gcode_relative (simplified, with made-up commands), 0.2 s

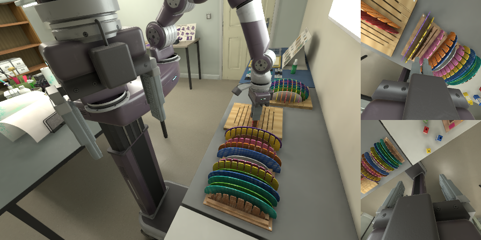R 290 -353 476, 0 0 -100, -43 -90 0, 94. L 466 129 194, 1 1 -100, 33 -94 -1, 10. Base. Camera 451 -490 613, -39 72 -58, 91 39 -13

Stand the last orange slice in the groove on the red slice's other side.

T2 G91 G1 X-4.9 Y-42.2 Z-4.5 A0.0 B0.0 C-11.7 S10.1
